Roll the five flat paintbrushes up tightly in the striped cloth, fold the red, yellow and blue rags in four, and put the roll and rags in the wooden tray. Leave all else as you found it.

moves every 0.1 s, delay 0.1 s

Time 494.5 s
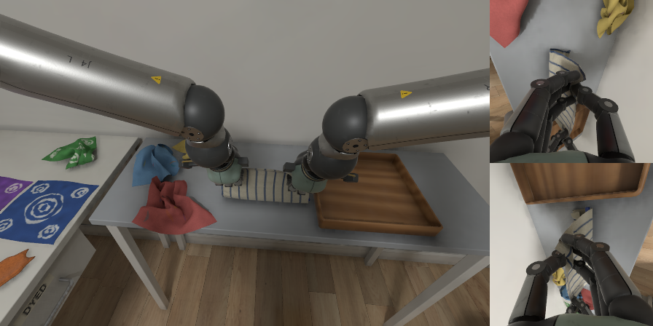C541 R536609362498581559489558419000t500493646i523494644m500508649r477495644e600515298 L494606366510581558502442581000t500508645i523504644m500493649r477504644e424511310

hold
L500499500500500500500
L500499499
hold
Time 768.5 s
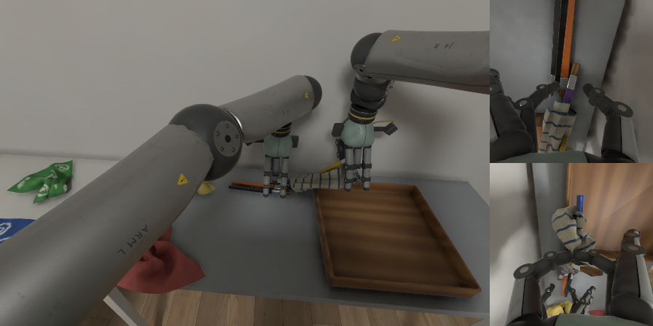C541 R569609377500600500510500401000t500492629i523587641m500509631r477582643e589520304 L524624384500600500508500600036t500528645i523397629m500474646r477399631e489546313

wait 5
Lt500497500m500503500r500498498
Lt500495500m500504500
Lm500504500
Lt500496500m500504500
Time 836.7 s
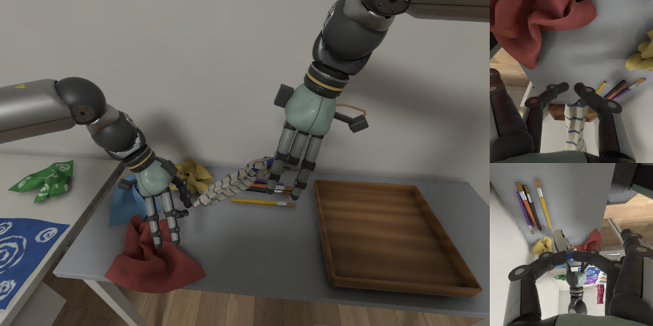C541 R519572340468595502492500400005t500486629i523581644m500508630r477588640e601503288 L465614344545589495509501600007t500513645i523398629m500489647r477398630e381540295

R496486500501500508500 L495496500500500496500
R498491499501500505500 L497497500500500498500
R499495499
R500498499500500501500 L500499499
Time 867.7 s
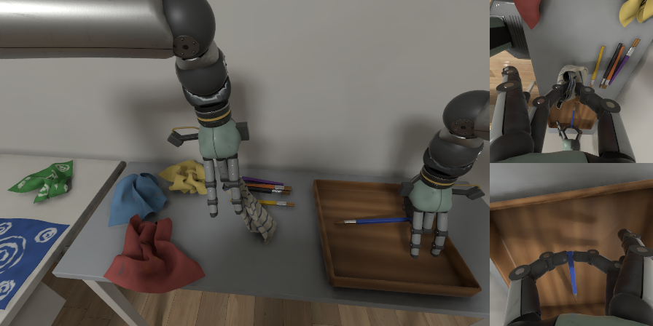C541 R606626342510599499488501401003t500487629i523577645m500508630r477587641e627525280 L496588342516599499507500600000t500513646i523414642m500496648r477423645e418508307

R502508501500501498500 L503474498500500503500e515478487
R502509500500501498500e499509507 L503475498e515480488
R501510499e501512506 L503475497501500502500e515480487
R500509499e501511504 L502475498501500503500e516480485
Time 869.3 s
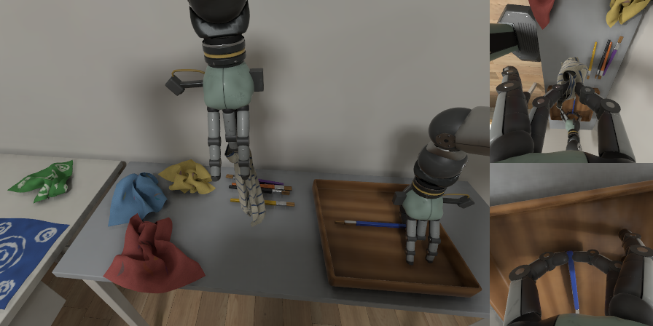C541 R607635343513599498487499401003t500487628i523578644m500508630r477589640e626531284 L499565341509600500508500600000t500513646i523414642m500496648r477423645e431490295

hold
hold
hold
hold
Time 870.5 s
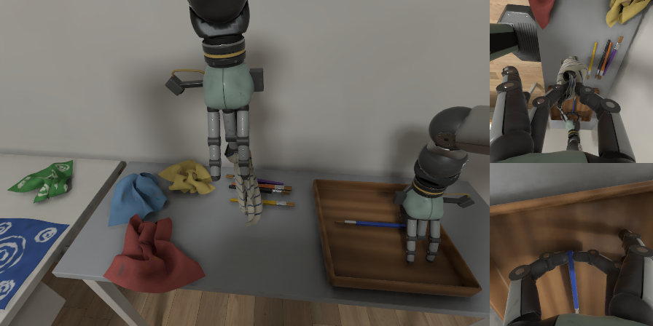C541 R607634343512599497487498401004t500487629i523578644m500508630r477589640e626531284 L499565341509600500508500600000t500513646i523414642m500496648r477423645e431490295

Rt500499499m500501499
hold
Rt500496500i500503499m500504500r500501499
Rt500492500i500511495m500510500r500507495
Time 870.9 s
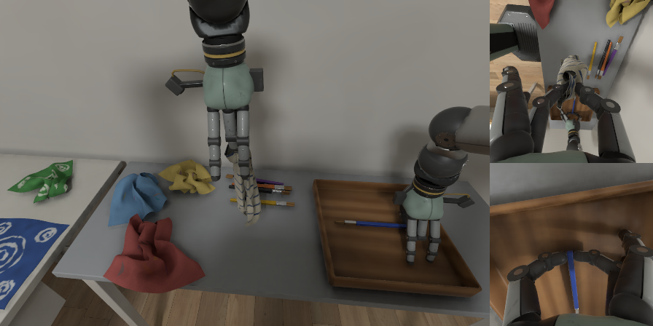C541 R607634343513599497487498401008t500485628i523578644m500510630r477589640e626531284 L499565341509600500508500600000t500513646i523414642m500496648r477423645e431490295

Rt500489501i500514492m500512500
Rt500493500i500514492m500509500r500510492
Rt500497500i500512492m500504500r500506495
Ri500510493
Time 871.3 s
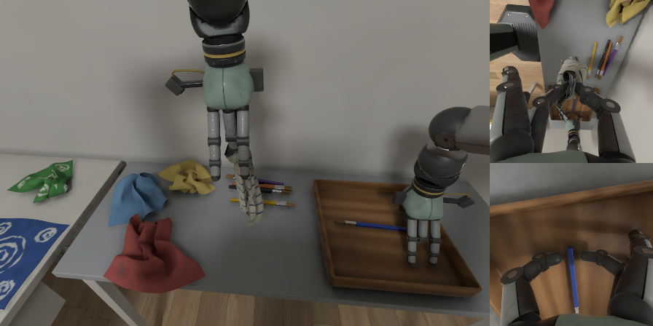C541 R607635343513599497487499401027t500476629i523591638m500521630r477596635e626531284 L499565341509600500508500600000t500513646i523414642m500496648r477423645e431490295

Ri500507494r500504496
hold
hold
Ri500504497r500507494
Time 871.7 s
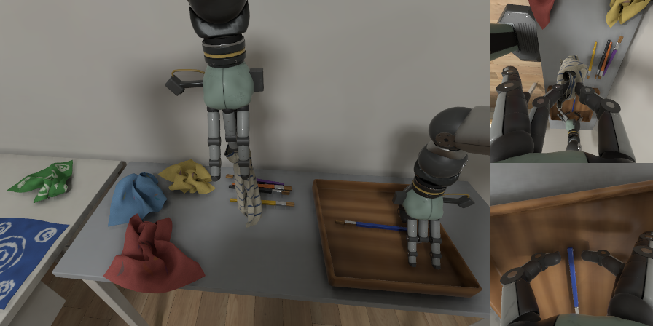C541 R607635343513599497487499401029t500476628i523600631m500522630r477597634e626531284 L499565341509600500508500600000t500513646i523414642m500496648r477423645e431490295

Ri500504496
R499498499501500499500i500503497r500504496
R499496498502500499500i500501499r500501499
R499491498
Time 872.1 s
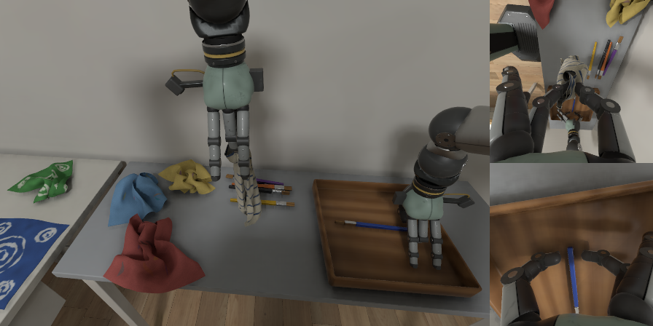C541 R607634343513599497487499401029t500476629i523602629m500522630r477602629e626530284 L499565341509600500508500600000t500513646i523414642m500496648r477423645e431490295

R499485499
R499478499
R499477499
R499485499
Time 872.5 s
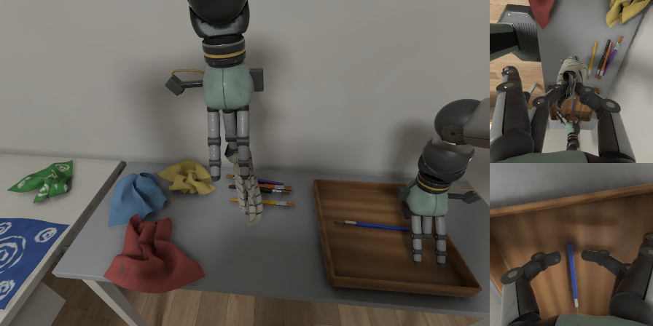C541 R607629343513599499487500401029t500476629i523603629m500522630r477602629e627528281 L499565341509600500508500600000t500513646i523414642m500496648r477423645e431490295

hold
hold
hold
hold
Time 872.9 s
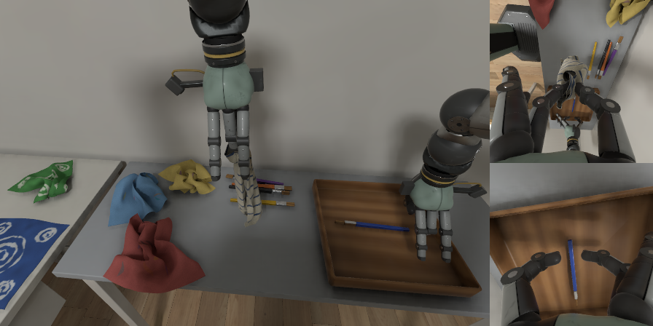C541 R607625343513599499487500401029t500476629i523603629m500522630r477602629e627527281 L499565341509600500508500600000t500513646i523414642m500496648r477423645e431490295

hold
hold
hold
hold
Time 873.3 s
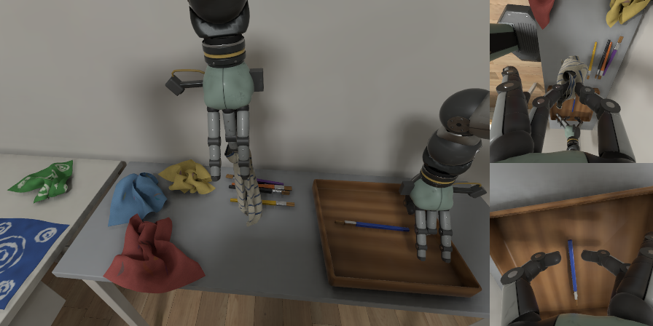C541 R607625343513599499487500401029t500476629i523603629m500522630r477602629e627527281 L499565341509600500508500600000t500513646i523414642m500496648r477423645e431490295

hold
R499499499
R497498499
R493496498500500502500
R487492497501499504500
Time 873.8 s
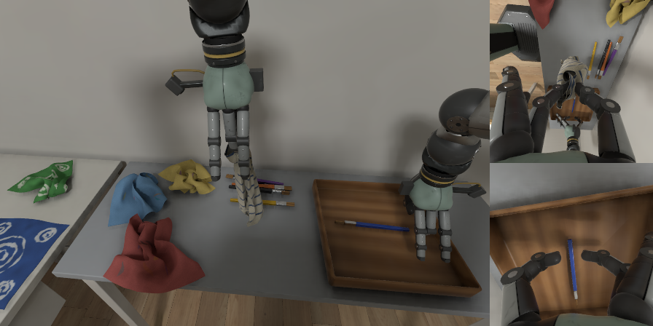C541 R607625342513599498487500401029t500476629i523603629m500522630r477602629e627527281 L499565341509600500508500600000t500513646i523414642m500496648r477423645e431490295

R479488496501498506500
R472485495501498508500
R466483494501498510500
R464483495501498512500e503497494
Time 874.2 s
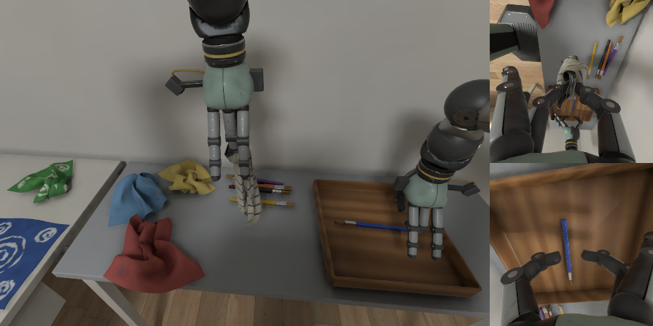C541 R597620341503600500490500401029t500476629i523603629m500522630r477602629e628526279 L499565341509600500508500600000t500513646i523414642m500496648r477423645e431490295

R463485495501498513500e503499495
R462490496501498514500e505505496
R462495497501499515500e506509497
R463497497502500516500e507512496
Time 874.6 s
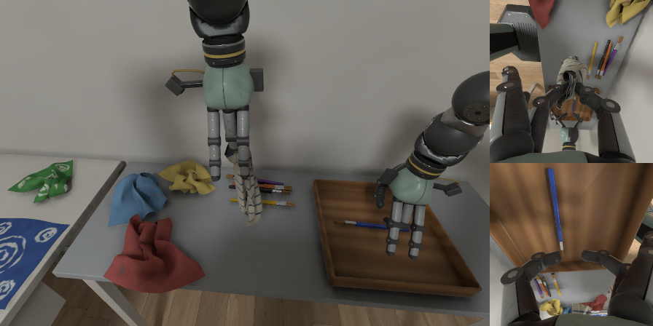C541 R580615339483599501492500400029t500476629i523603629m500522630r477602629e630526276 L499565341509600500508500600000t500512646i523414642m500496648r477423645e431490295

R462498497502500516500e507513496
R462499497501500516500
R462498497501500516500
R464498498502500515500
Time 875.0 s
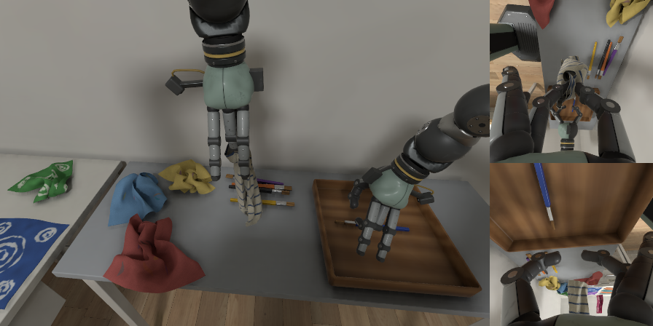C541 R563614338461592503492499400029t500476629i523603629m500522630r477602629e633531274 L499565341509600500508500600000t500512646i523414642m500496648r477423645e431490295

R468499498502500514500
R475499498501500511500
R483499498501500507500
R490499499501500504500
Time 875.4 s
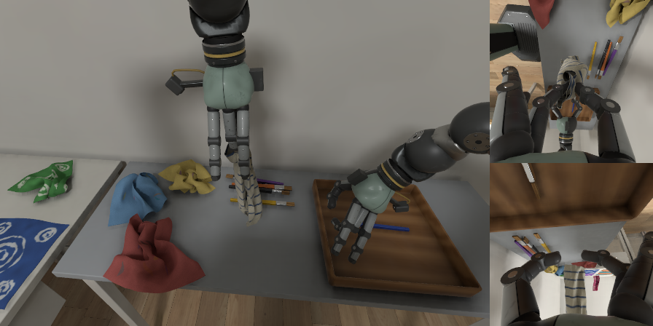C541 R551614337445584504493500400029t500476629i523603629m500522630r477602629e636537273 L499565341509600500508500600000t500512646i523414642m500496648r477423645e431490295

hold
hold
hold
Rt500499503i500499502m500502503r500499501
Rt500488512i500492507m500513511r500492506
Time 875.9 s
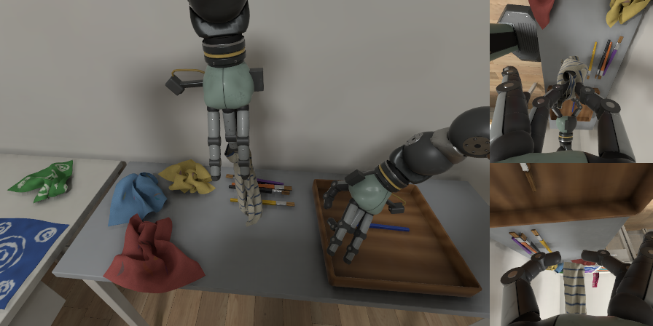C541 R549614337443582504493500400029t500476629i523603629m500522630r477602629e636538273 L499565341509600500508500600000t500512646i523414642m500496648r477423645e431490295

Rt500472517i500482513m500532517r500482512
Rt500460514i500477514m500539513r500476514
Rt500463506i500483509m500533505r500480511
Rt500473500
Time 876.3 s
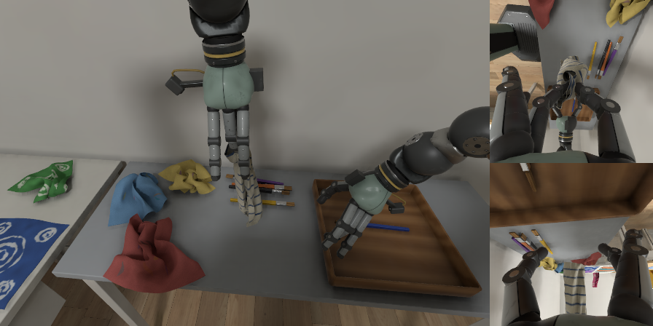C541 R549614337443582504493500400095t500445647i523582644m500557648r477583642e636538273 L499565341509600500508500600000t500512646i523414642m500496648r477423645e431490295

Rt500485498i500494502m500512499
Rm500507499
Rt500498499
R499499499500501500500t500503499i500495500m500495499r500496500 L498499499500499500500
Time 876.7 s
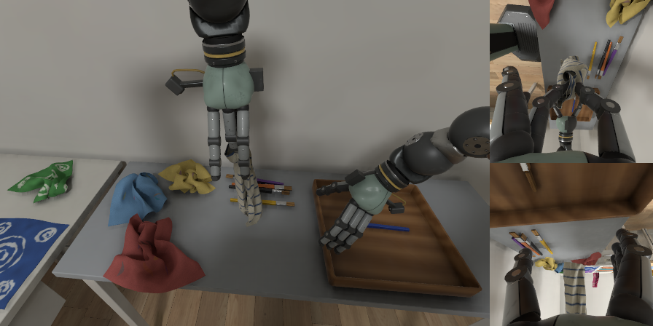C541 R549614337443582504492500400126t500425645i523575646m500573647r477575646e636538273 L499565341509600500508500600000t500512646i523414642m500496648r477423645e431490295

R498499498500501501500t500506499i500493500m500491500r500493500 L498499499500497500500
R496498498500502501500t500509500i500491500m500490500r500490500 L499499499500495500500
R494496498501504502500t500510500i500490500m500490500r500490500 L499499498500492501500e505495496
R493495497501505503500t500509500i500490500m500490500r500490500 L499498498500489501500
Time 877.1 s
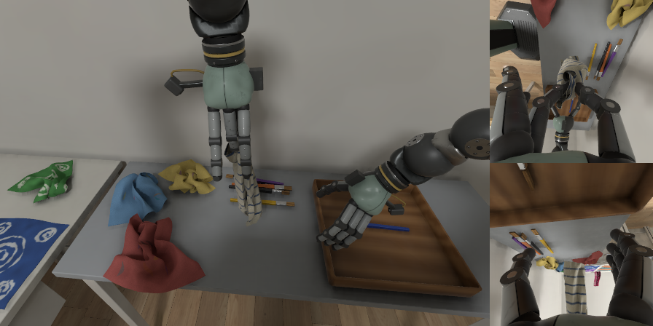C541 R548613337442581506490500401113t500432645i523565647m500563647r477565647e636539273 L499565341509600500502500600000t500512646i523414642m500496648r477423645e431490295

R493495496501505503500t500508500i500489500m500489500r500490500 L499497498500486501500
R492495497501506504500t500506500i500489500m500489500r500489500 L499498499500485501500
R491494497501507504500t500506500i500489500m500489500r500489500 L499498500500485501500e508497498
R491494497501506504500t500507499i500489500m500489500r500489500 L499498499499485501500e509494494
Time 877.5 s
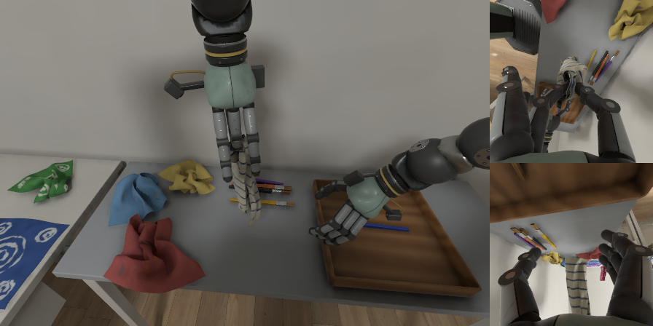C541 R545612336439578512481501402091t500441646i523552647m500550647r477552647e639541270 L499564341506600501481500598000t500512646i523414642m500496648r477423645e432489294

R492494496502506504500t500508499i500489500m500489500r500489500 L499497498499485502500
R492494496502506503500t500509499i500488500m500488500r500488500 L499498499500485502500
R491494497501506503500t500509500i500488500m500488500r500488500 L499498499500485501500
R491495497501506504500t500510500i500490500m500495500r500489500 L499498499500485501500e506498499
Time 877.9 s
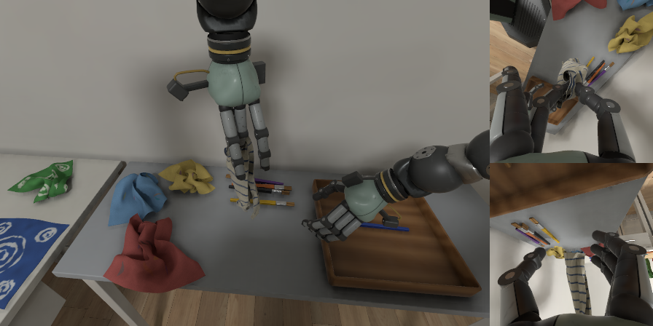C541 R542609335436574520472501404069t500450645i523538647m500537647r477539647e640542266 L499563341504600501459500591000t500512646i523414642m500496648r477423645e435487293

R491495497501506504500t500510500i500495500m500495500r500495500 L499498499500485501500e508495495
R492494496502507504500t500510500i500497500r500496500 L499498499500485501500
R492494496502507504500t500511500i500498500r500498500 L499498499500485501500e507499499
R491495497501506503500t500502500i500498500r500498500 L499498499499485501500
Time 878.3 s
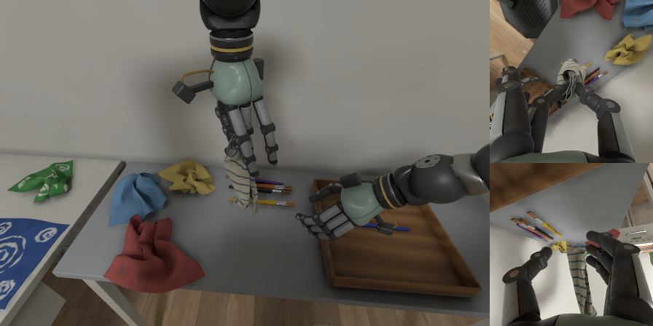C541 R539607334434570528462501407052t500461645i523531647m500531647r477531647e642544264 L499563341502600501440500580000t500512646i523414642m500496648r477423645e437486291

R491495498501506503500t500506499i500495499m500496499r500496499 L498498499499485501500
R491496498501506504500t500502500i500499500m500500499r500500499 L498498499500485501500e507497497
R491496498502506504500m500499500r500500499 L499498499500485501500
R491496498502506503500t500507499i500498500m500498500r500498500 L500497498500485500500
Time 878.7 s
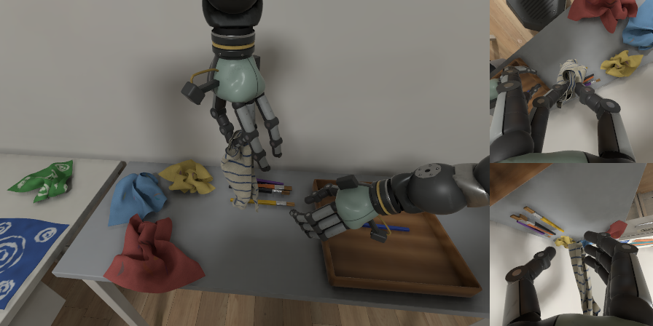C541 R535605334433566534454500411045t500466645i523528647m500529646r477529646e643545262 L499562341500600500423500564000t500512646i523414642m500496648r477423645e440485290

R489497498502507503500t500501500i500501500m500501500r500501500 L499498499500485500500
R488498499502507503500t500501500r500501501e498499505 L498499500501485500500e501499499
R488499499502506503500i500502500 L498499499501485500500e502496495
R489499500503506502500 L498497498500485500500
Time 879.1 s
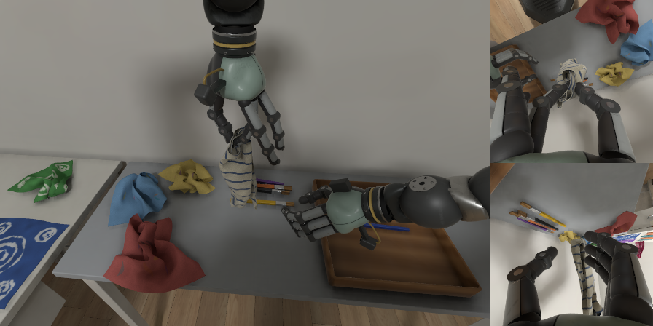C541 R531604334434562543445500416044t500468645i523529647m500529646r477529646e642546263 L499562341500600500411499545000t500512646i523414642m500496648r477423645e440485291

R489500500503507502500 L499497498500485499500
R488500501502507503500 L500498499500485499500e501501502
R488500501502507503500 L498499500500485500500
R488501500502506502500 L499498499501485500500
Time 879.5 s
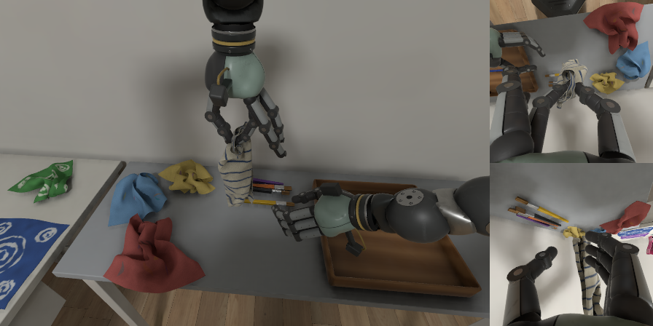C541 R526605335437558551437500422044t500468645i523530647m500530646r477530647e641547267 L499561341500600500403500523000t500512646i523414642m500496648r477423645e440485290

R488500500502506502500 L499498499501485500500e502499498
R488500500503507502500 L498498499500485500500
R488500501503507503500 L499497498500485500500e503499499
R489500501502506503500 L499498499500487499500
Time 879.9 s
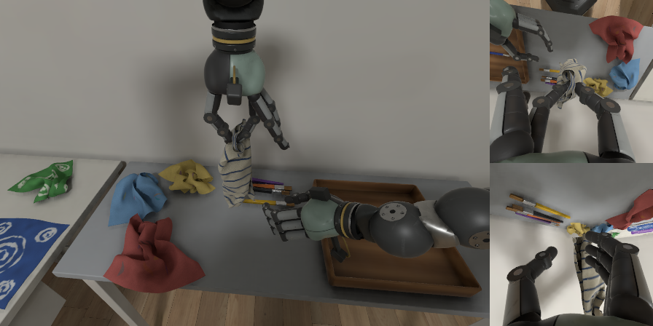C541 R521605335440554560430500429044t500468645i523530647m500530646r477530647e638548273 L499560341500600500400500500000t500512646i523414642m500496648r477423645e441484290

R490500500502505502500 L499498499500488500500
R492500500502504501500 L499499499500490500500
R494500499501503501500 L499499499500493500500e502499499
hold
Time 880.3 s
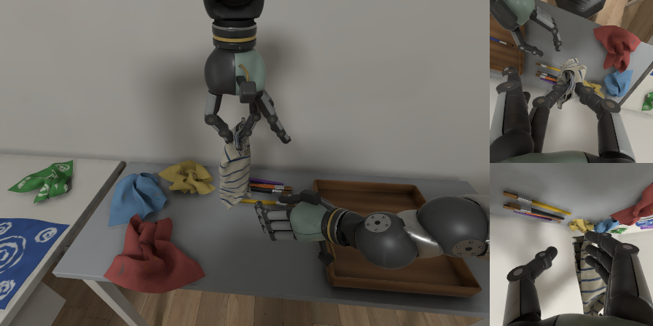C541 R518605336443551565425500434044t500468645i523530647m500530646r477530647e635550278 L499560341500600500401500484000t500512646i523414642m500496648r477423645e441485290

R498499499 L499498498501499500500
L499499498
hold
hold
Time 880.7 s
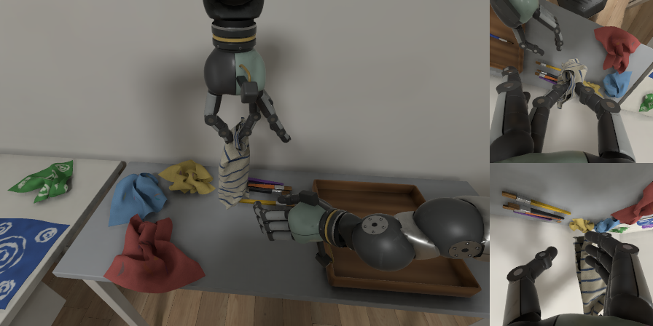C541 R517605336443550565424499435044t500468645i523530647m500530646r477530647e634550279 L499560341500600501402500482000t500512646i523414642m500496648r477423645e441484289

hold
hold
hold
hold
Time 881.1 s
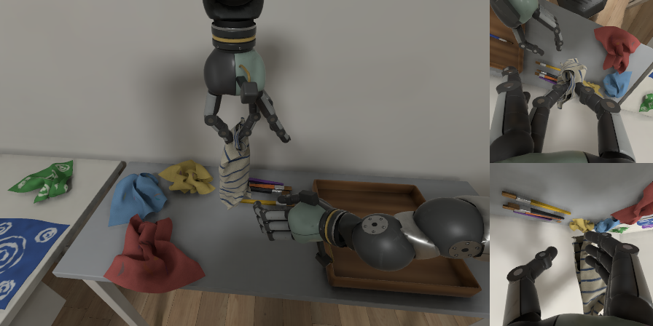C541 R518605336443550565424500435044t500468645i523530647m500530646r477530647e634550279 L499560341500600500402500482000t500512646i523414642m500496648r477423645e441484289

hold
hold
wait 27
R498499500t500501500i500499500m500499500r500498500
R497500502t500505500i500495500m500496500r500495500
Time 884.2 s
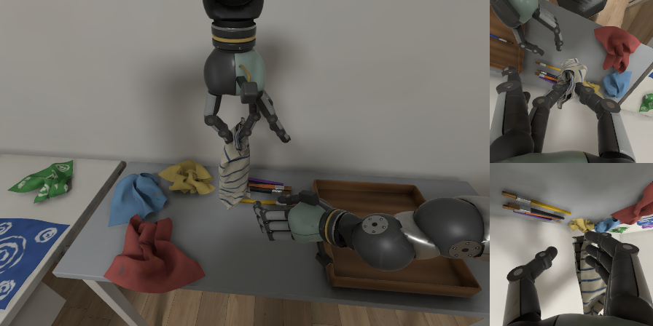C541 R518605336443550565424500435044t500468645i523530647m500530646r477530647e634550279 L499560341500600501402500482000t500512646i523414642m500496648r477423645e441484289

R495501505r500494500
R492501507501501500500t500505500i500495500m500496500
R491501508t500501500i500499500m500501500r500499500
R490502509t500504499i500498499m500498500r500497499
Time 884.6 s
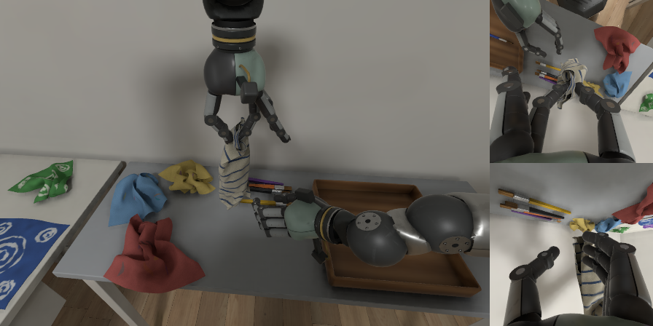C541 R516606338444550566424500435036t500472645i523525647m500526646r477524647e632550282 L499560341500600501402500482000t500512646i523414642m500496648r477423645e441484289

R490502510t500501500i500499500m500499500r500499500e489497514
R490502510m500500501r500499500
R490502510t500506498i500497499m500497499r500496499 L499499499
R490502510t500513496i500493498m500494498r500493498
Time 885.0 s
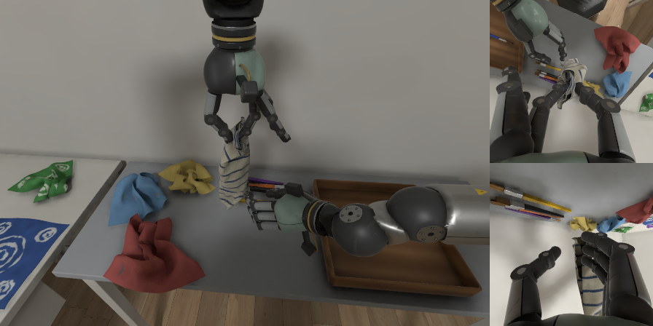C541 R512607343444550566424500435034t500474644i523524646m500525646r477523647e628549287 L499560341500600501402500482000t500512646i523414642m500496648r477423645e441484289

R490503510t500500501i500500501m500498500r500501500
R490503510t500501500i500499500m500499500r500499500
R491503509t500494502i500503501m500501501r500504501
R493502507
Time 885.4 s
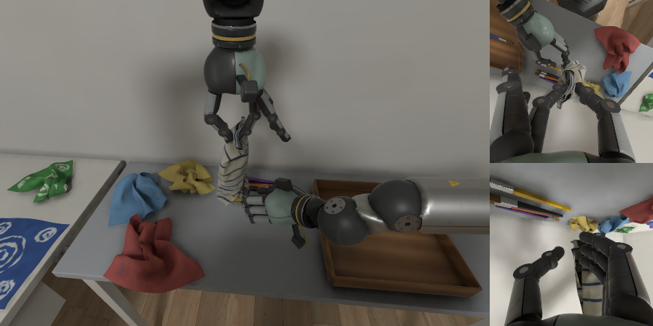C541 R508608347444550566424500435026t500479644i523521646m500522646r477520646e624550292 L499560341500600501402500482000t500512646i523414642m500496648r477423645e441484289

R495501505
R497501502
R498500500
hold
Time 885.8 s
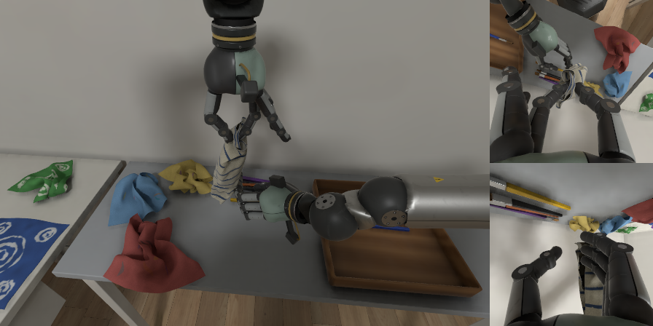C541 R505609350444550566424500435030t500476644i523523646m500523646r477522646e621551294 L499560341500600501402500482000t500512646i523414642m500496648r477423645e441484289

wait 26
Rm500501500
Rt500503500i500497500m500497500r500497500
Rt500504500i500496500m500496500r500496500
Ri500496500r500496500
Rt500504500i500496500m500496500r500496500
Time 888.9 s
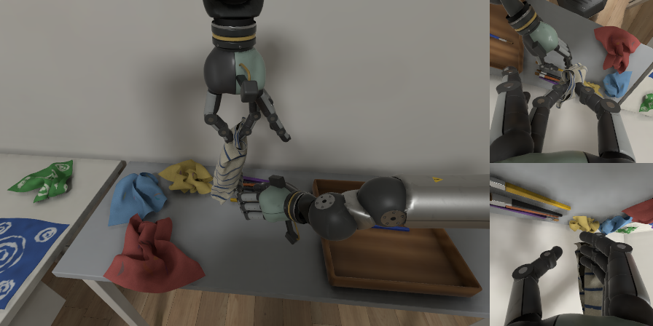C541 R505610350444550566424500435026t500477644i523521646m500521646r477521646e621551294 L499560341500600501402500482000t500512646i523414642m500496648r477423645e441484289

Rt500504500i500496500m500496500r500496500
Rt500504500i500496500m500496500r500496500
Rt500504500i500496500m500496500r500496500
Rt500504500i500496500m500496500r500496500
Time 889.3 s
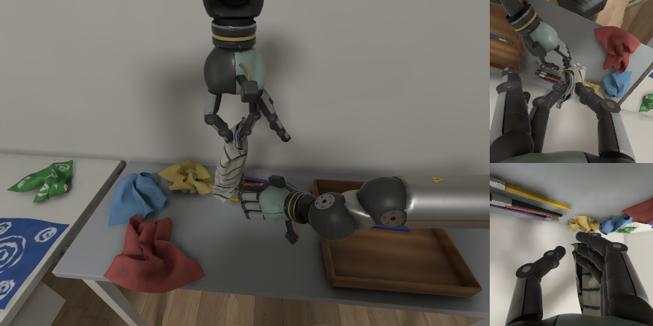C541 R505610350444550566424500435016t500482644i523516646m500516646r477515646e621551294 L499560341500600500402500482000t500512646i523414642m500496648r477423645e441484289

Rt500504500i500495500m500496500r500496500
Rt500504500i500495500m500496500r500496500
Rt500504500i500495500m500496500r500496500
Rt500504500i500495500m500496500r500495500
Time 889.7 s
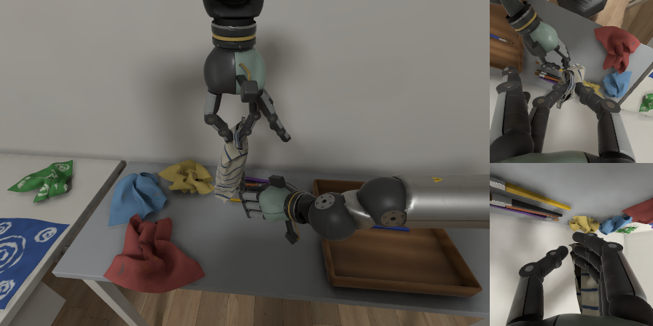C541 R505610350444550566424500435008t500486644i523510646m500511646r477511646e621551294 L499560341500600501402500482000t500512646i523414642m500496648r477423645e441484289

Rt500504500i500495500m500496500r500495500
Rt500504500i500495500m500496500r500495500
Rt500504500i500495500m500496500r500495500
Rt500504500i500495500m500495500r500495500
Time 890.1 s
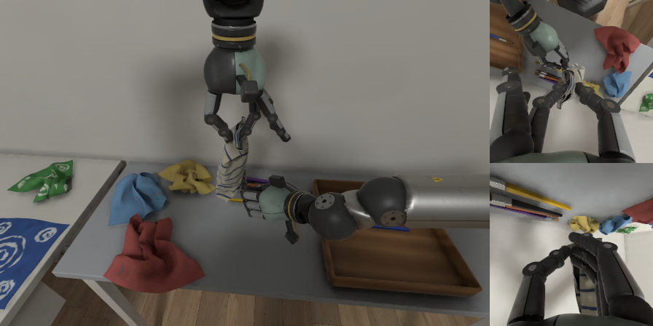C541 R505610350444550566424500435000t500491644i523505647m500507647r477505647e621551294 L499560341500600500402500482000t500512646i523414642m500496648r477423645e441484289

Rt500504500i500496500m500495500r500495500
Rt500505500m500494500
Rt500505500m500494499
Rt500506499
Rt500507497i500497499m500493497r500497499
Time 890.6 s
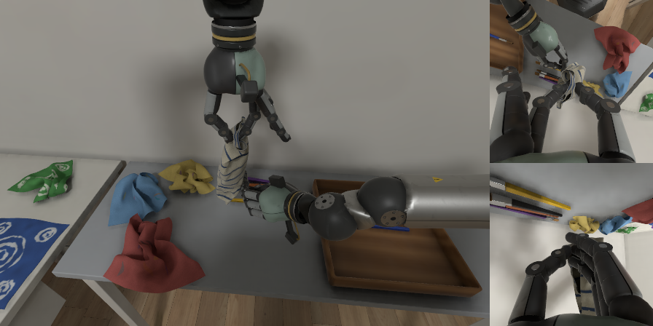C541 R505610350444550566424500435000t500492646i523500647m500506649r477500647e621551294 L499560341500600501402500482000t500512646i523414642m500496648r477423645e441484289

Rt500512494i500495498m500489496r500495498
Rt500515492i500494497m500487494r500494497
hold
hold
hold
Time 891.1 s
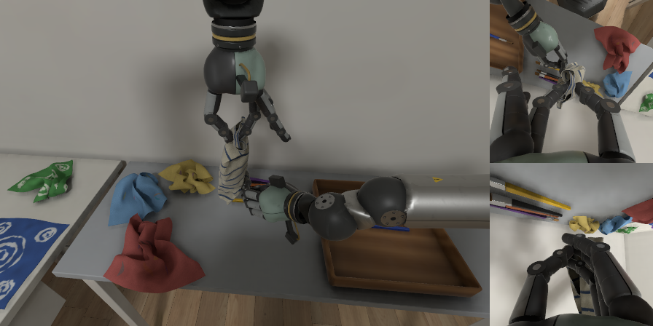C541 R505610350444550566424500435000t500495645i523495644m500507649r477494644e621551294 L499560341500600501402500482000t500512646i523414642m500496648r477423645e441484289

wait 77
R501498499500499499500 L499500499500501500500
R503497498500498499500 L498501499500504499500
R505495498499496499500 L497502499500508499500
R507494497499494499500 L496503499500511499500
